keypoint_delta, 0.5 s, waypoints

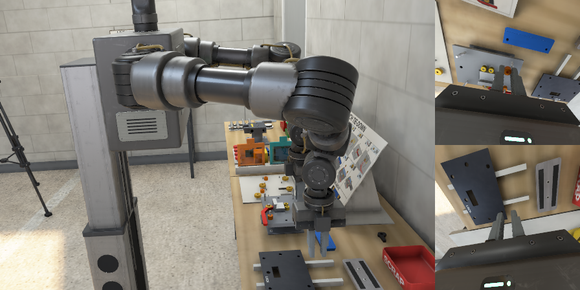R 203 542 792, 0 100 0, 100 0 1, 16. L 214 534 1054, 0 100 0, 1 0 -100, 15. Base. Camera 637, -2 32 95, 100 6 0

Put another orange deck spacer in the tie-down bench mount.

R500500501 L501503489501500513501500484 B500500500
